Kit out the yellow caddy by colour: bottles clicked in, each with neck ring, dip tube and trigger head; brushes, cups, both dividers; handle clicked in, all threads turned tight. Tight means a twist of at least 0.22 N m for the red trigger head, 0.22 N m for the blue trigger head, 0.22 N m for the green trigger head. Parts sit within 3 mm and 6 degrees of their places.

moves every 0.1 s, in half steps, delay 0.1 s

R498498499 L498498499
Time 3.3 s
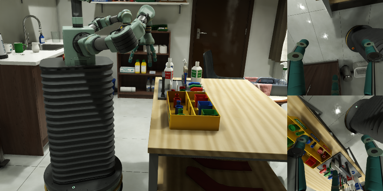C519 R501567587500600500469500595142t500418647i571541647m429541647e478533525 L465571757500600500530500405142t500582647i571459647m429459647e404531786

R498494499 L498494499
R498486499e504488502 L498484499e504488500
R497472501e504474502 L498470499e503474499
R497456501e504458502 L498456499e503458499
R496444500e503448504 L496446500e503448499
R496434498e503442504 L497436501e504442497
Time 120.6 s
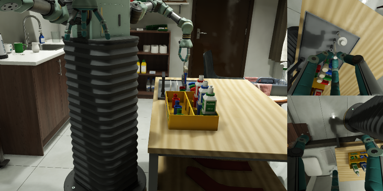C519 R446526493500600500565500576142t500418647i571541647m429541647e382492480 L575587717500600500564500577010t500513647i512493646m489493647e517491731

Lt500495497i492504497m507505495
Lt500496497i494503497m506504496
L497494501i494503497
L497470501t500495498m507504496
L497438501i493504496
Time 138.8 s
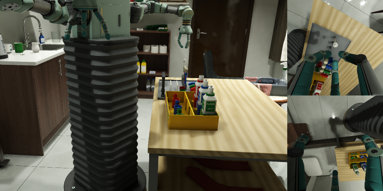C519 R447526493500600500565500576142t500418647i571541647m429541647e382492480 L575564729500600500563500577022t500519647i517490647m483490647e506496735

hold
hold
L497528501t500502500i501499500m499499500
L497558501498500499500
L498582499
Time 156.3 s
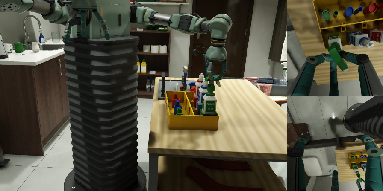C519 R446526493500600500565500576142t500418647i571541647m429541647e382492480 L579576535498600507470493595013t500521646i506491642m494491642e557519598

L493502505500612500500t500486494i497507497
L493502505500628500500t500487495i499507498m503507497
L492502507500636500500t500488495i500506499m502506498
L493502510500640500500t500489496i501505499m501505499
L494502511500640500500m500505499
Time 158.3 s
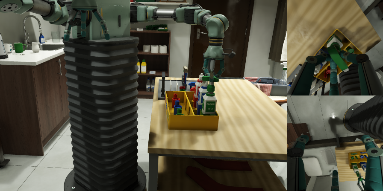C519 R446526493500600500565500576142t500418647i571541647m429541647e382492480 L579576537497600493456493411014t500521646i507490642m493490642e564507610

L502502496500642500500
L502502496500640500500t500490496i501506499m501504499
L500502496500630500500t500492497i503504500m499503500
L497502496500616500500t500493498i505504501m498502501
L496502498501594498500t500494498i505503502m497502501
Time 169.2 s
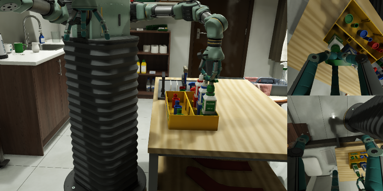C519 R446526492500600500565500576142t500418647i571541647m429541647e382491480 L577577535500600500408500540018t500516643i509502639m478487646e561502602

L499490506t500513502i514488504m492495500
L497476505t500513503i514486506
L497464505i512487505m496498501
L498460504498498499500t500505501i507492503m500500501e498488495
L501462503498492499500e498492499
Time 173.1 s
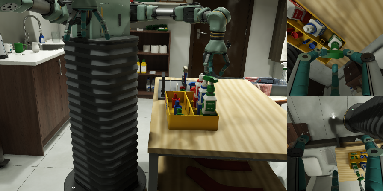C519 R446526493500600500565500576142t500418647i571541647m429541647e382491480 L580569537500600500592500461048t500532646i527484647m472484647e563506606

L497524505500512500500
L497530505t500497501i497502500m504502500
L500526504t500489501i490506500m511506500
L501516503t500489500m510506500
L501508503t500492497i489506496m511507496
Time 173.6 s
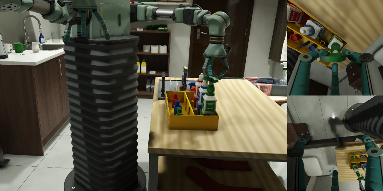C519 R446526492500600500565500576142t500418647i571541647m429541647e382491480 L580574538500600501589500455040t500528647i524486647m476486647e563509606

L498504504t500482491i477514487m524514486
L498504504t500481490i476514485m526515484
L499504502498504499500t500477488i473514482m530518479
L501504503498518499500t500480488i475508483m532520476
L502506501500538500500t500479487i475505483m535524471
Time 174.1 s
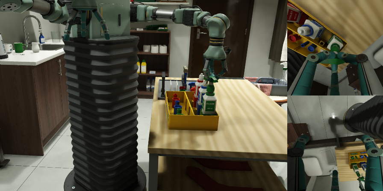C519 R446526492500600500565500576142t500418647i571541647m429541647e382491480 L580576537500600500589500455015t500514643i510502640m483487645e563510606

L502504501500564500500t500481488i477501485m533526471
L501504498501588498500i476499486m531528472
L501502498501610498500i475498486m529529472
L501502498501626498500i475497486m528530473
L501502498501636498500
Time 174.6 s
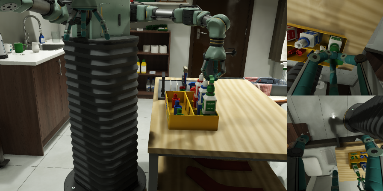C519 R446526493500600500565500576142t500418647i571541647m429541647e382491480 L580576536500600500558500419012t500512642i509505639m487485644e562509605

L498502499498638499500i474496486m527531473
L498504499498628499500
L496504500498616499500i474494486
L497502501499598497500
L497502501499580497500i474493487m528532472
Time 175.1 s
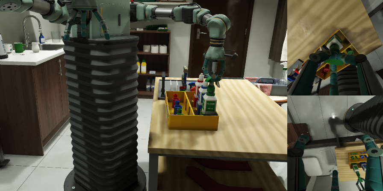C519 R446526493500600500565500576142t500418647i571541647m429541647e382491480 L579577535499600500468500405012t500512642i509504639m486486645e561506603

L497502501500564500500
L497504501500552500500i475493487m530531471
L498504504500546500500
L497504505498544499500t500482489i476492488
L495504504498544499500t500481488i479506483m538520473
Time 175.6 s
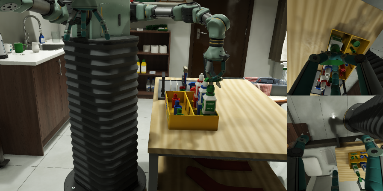C519 R446526493500600500565500576142t500418647i571541647m429541647e382491480 L579577535500600501427500432012t500512642i507502639m479490645e560505602

L495504504498544499500
L497504505498544499500
L497504505499544502500
L497504505499546502500
L497504505499544502500
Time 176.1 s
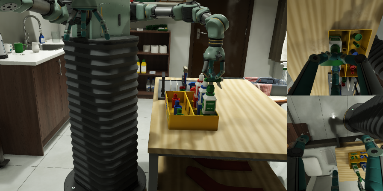C519 R446526493500600500565500576142t500418647i571541647m429541647e382491480 L578577535501600501409501458012t500512642i506502639m479490645e561504602

L497504505498536499500
L497504505498528499500
L496504507497520501500
L498504508499518502500
L500498504500496500500
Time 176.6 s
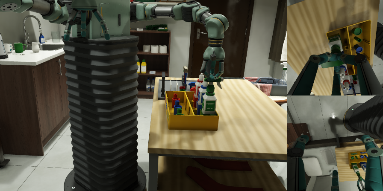C519 R446526492500600500565500576142t500418647i571541647m429541647e382491480 L578577534501600501402501480012t500512642i504502638m475493646e560503602

hold
hold
hold
hold
L498498504t500483489i483506486m540519473
L498496504t500492495i493501495m530513484
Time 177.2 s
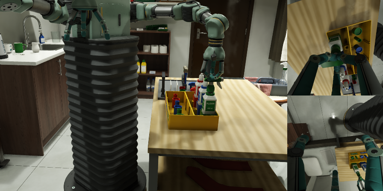C519 R446526493500600500565500576142t500418647i571541647m429541647e382491480 L578576534501600501403501477012t500512642i504502638m475492646e560503601

Lt500508502i510491505m511502496
L498494504t500516504i520485508m499496500
L499492506t500517504i522484508m500492500
L497488505t500516504i514490505m500491501
L500478504t500510502i505496501m500494500
L500466504t500499501i496502500m503500500
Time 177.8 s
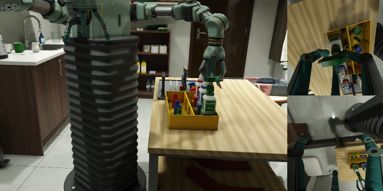C519 R446526492500600500565500576142t500418647i571541647m429541647e382491480 L578576535501600501402501478042t500530646i524486646m475486646e560503602

L501464507t500495500m504502500
L500468509t500494499m503503500
L499480511497500501500t500493499i496502500m503503500
L500488512i496502500m504503500
L500496512t500495500i496502500
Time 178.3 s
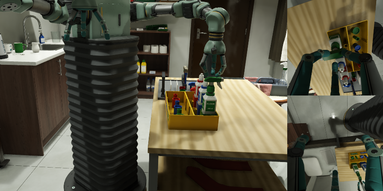C519 R446526492500600500565500576142t500418647i571541647m429541647e382491480 L578570535501600500402501478034t500527646i520488647m478487646e561499603

L499498511497500501500t500496500i496502500m504502500
L498500508t500496500i496502500m504502500
L499502506t500495500i496503500m504502500
Lt500496500i496503500m504502500
L500502504t500496500i496503500m504502500
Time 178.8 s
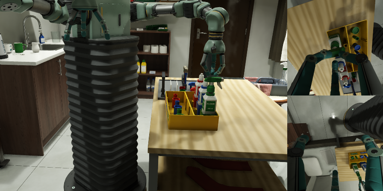C519 R446526493500600500565500576142t500418647i571541647m429541647e382491480 L578570536500600499402500478021t500519646i515492647m484490646e562499605

Lt500496500i495502500m504503500
L498502504t500496500i495502500m504503500
L498504504t500496500i495503500m504503500
L498510504t500495500i495503500m505502500
L500516504t500496500i495503500m505502500
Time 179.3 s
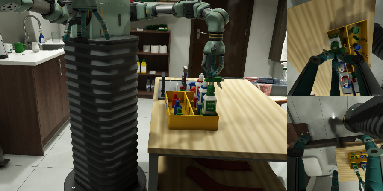C519 R446526492500600500565500576142t500418647i571541647m429541647e382491480 L578571536500600499402500478007t500513646i508495647m489494647e562499605

L500520504t500495500m505503500
L500526504t500495500m505502500
L499534506t500494499
L500536504t500494497i492504495m507504496
Lt500489494i486508491m514508492
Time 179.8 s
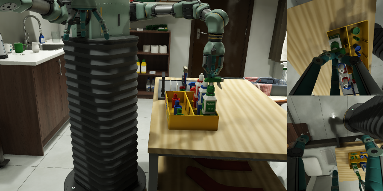C519 R445526493500600500565500576142t500418647i571541647m429541647e382491480 L578572536501600498402500478000t500509648i506497648m493496648e562500605

Lt500485491i481511486m519511487
L502534505
hold
Li482510488m517510489
hold
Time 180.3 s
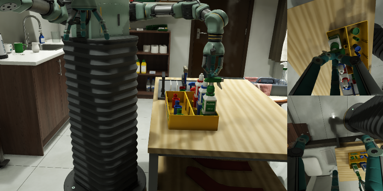C519 R446526493500600500565500576142t500418647i571541647m429541647e382491480 L578572536500600498402500478000t500507646i505498646m494497646e562501605

hold
L503522506
L503512506
L503502506
L503490506t500487493m517509489
L503468511t500496496i492504493m508504494
L502444522500494500500t500513500i510494499m491494499
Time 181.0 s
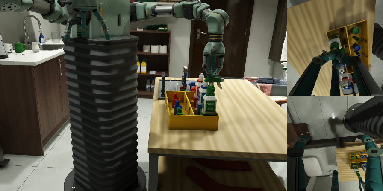C519 R446526492500600500565500576142t500418647i571541647m429541647e382491480 L578572536500600499402500478000t500508646i505498647m494497646e562500605

L498436554500482500500t500524500i522487500m479487500
L500446589500470500500t500523501i522486501m478487501
L504470623500458500500
L507488643499450502500
L509506651499444502500
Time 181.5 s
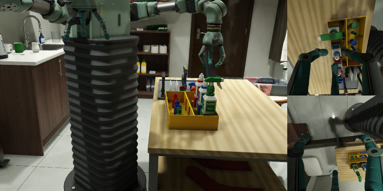C519 R446526493500600500565500576142t500418647i571541647m429541647e381491480 L579562551500600499408500461047t500533646i527484646m473485646e567493619

L509516655501442503500
L507520654502442501500
L505522653502444501500
L505522653502444501500
L506524651501444503500
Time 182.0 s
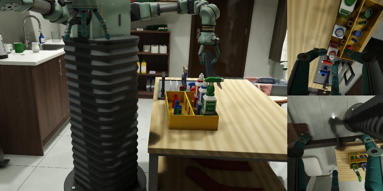C519 R446526493500600500565500576142t500418647i571541647m429541647e382492480 L580565584500600499433499426050t500533646i529483646m471484646e572494651

L506526651501444503500
L506534649502446501500
L506548644502448501500
L504566634500450500500
L504588618500456500500
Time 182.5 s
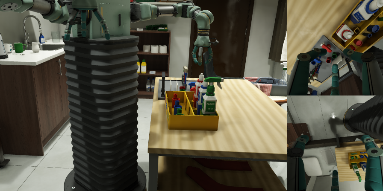C519 R446526493500600500565500576142t500418647i571541647m429541647e382491480 L582573616500600499468499405050t500533646i529483646m471484646e566501682

L504608598500464500500
L502624572502474501500
L501632548500482500500
L500620525500490500500
L499596511
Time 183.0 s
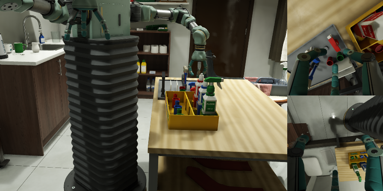C519 R446526493500600500565500576142t500418647i571541647m429541647e382491480 L583599634499600499491499400050t500533646i529483646m471484646e560510695

L496558503
hold
L497504501
hold
hold
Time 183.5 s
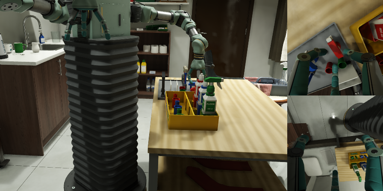C519 R446526493500600500565500576142t500418647i571541647m429541647e382491480 L582609635500600499492499400050t500533646i529483646m471484646e561515692

hold
hold
L499498497
L497496496
L497496496
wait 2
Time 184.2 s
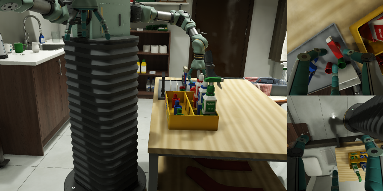C519 R446526493500600500565500576142t500418647i571541647m429541647e382491480 L582609634500600499491499400050t500533646i529483646m471484646e561515692

hold
L495514504501498498500
L492532507503496499500
L492546507
L494548503t500496500i497502500m503502500
L496534503t500488500i490506500m510506500
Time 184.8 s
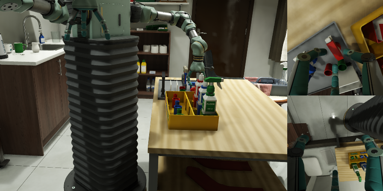C519 R446526493500600500565500576142t500418647i571541647m429541647e382491480 L582613635500600500493500400050t500533646i529483646m471484646e561516691

L497518501i490506500
L499504502t500499500i498501500m502501500
Lt500494498i492505497m508504497
Lt500488495i485509493m515508493
Lt500484493i481511490m519511490
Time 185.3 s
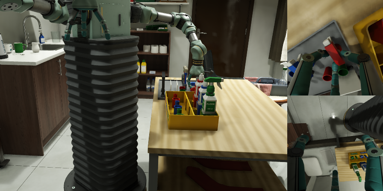C519 R446526493500600500565500576142t500418647i571541647m429541647e382491480 L582618635500600500493500400031t500524646i520488646m480488646e562519689

Lt500485494i486509493m514510493
L497492501t500484493i492509494m508509495
L496466503i495509496m505510496
L497432501t500485493i496510496m504510496
L498392499m504511496
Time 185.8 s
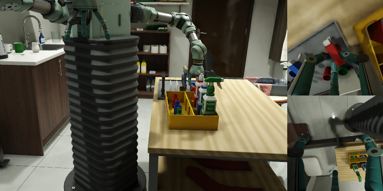C519 R446526493500600500565500576142t500418647i571541647m429541647e382491480 L581617634500600500493500400016t500521646i510491643m490490643e562518690

L498366495500498500500i497511496e489452528
L497354489500496500500e491446525
L496352482500492500500i497512496m503512496e496452511
L495352463500486500500
L496358441502480501500t500484493i498512497m502512496
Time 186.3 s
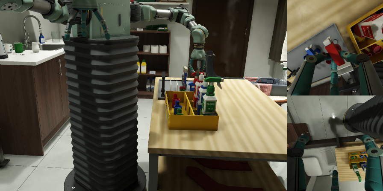C519 R446526493500600500565500576142t500418647i571541647m429541647e382491480 L581590633500600500495500400016t500522646i510491643m490491643e559508696

L493378408502468501500
L491404379502458501500
L491430363500452500500i499511497m501512497
L490452367500452500500
L493486396500462500500t500484493i491508493m509507494
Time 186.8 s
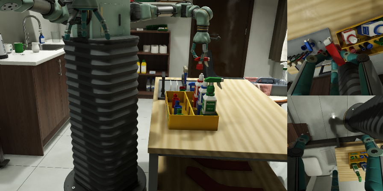C519 R446526493500600500565500576142t500418647i571541647m429541647e382491480 L581566613500600500520500402017t500522646i510492643m489492643e566500682

L494516431500474500500
L495526468
L497516489
hold
L499498502498500499500
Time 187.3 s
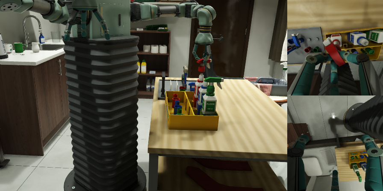C519 R446526493500600500565500576142t500418647i571541647m429541647e382491480 L580567598500600501538501407015t500521646i508491642m491491642e571501667

hold
hold
L498508504495500497500t500483492i491511493m509510493
L498518504489500494500t500481491i489512492m511512492
L497528505488500493500
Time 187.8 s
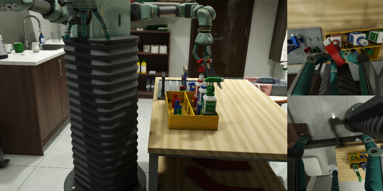C519 R446526493500600500565500576142t500418647i571541647m429541647e382491480 L580567597501600500538500407015t500521646i508491642m491491642e570501668

L497532505489500494500i490511492m510511492
L498536504t500482492i491510493m509510493
L498538504498504499500t500483492i492509494m508509494
L501526503500516500500t500484492i493509494m507509494
L502512501501534498500t500485493i494509495m506509495
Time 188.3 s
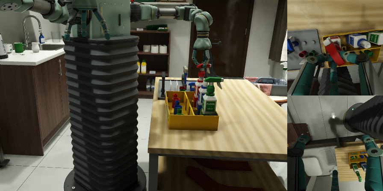C519 R446526493500600500565500576142t500418647i571541647m429541647e382491480 L580575598504600493537492407014t500521646i507491642m493491642e570506671

L504502502499558497500
L504502502500578500500t500484493i494510495m507509495
L505502503500600500500e500486491
L506502501500614500500
L505502498500622500500
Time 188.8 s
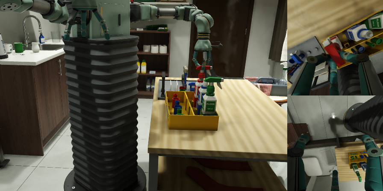C519 R446526493500600500565500576142t500418647i571541647m429541647e382491480 L581576598501600492495493400014t500521646i506490642m493491642e570505671

L505502498500624500500
L505502496500624500500
L503502495500626500500
L503502495500626500500
L500502496500626500500
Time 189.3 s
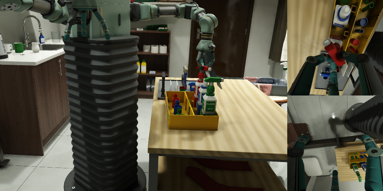C519 R446526493500600500565500576142t500418647i571541647m429541647e382491480 L582576597495600494419492442014t500521646i506490642m493491642e570502668

L498502495500626500500
L498502495501624498500
L496502495501616498500t500485493i495509495m506509495
L495502497501604498500
L496502498500584500500
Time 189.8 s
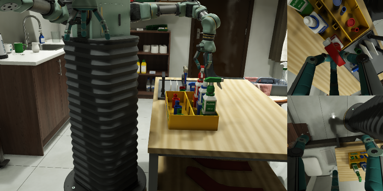C519 R446526493500600500565500576142t500418647i571541647m429541647e382491480 L582576596493600500405493529014t500521646i506490642m493491642e571499662

L496500500500562500500
L497500501500538500500t500484493i494510495m508509494
hold
hold
hold
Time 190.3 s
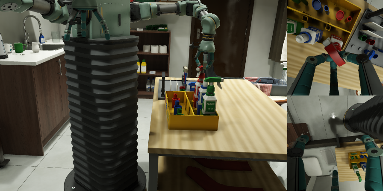C519 R446526493500600500565500576142t500418647i571541647m429541647e382491480 L581576595494600504426493567014t500521646i506490642m493491642e572497659

Lt500488495i495507496m506507496
Lt500496499i498503499m502502499
L499498502t500501500i501500500m499500500
L499496502t500502500i502499500m498499500
L498494504t500503500i503498500m497498500
L498490504t500503499i504498500m496498500
L498478504t500509500i514495503m487495503
L499466502t500507500i515496504m486495504
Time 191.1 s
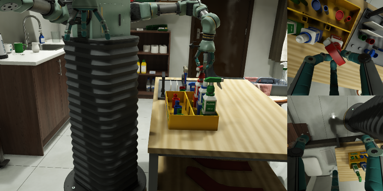C519 R446526493500600500565500576142t500418647i571541647m429541647e382491480 L581576595494600504426493567023t500526646i510488642m489488642e572497660

L497458501500496500500i514497504m487496504
L497460501500492500500m492498502
L498470504500480500500i505499501
L500484504500468500500m497500500
L501494507500444500500e499500506
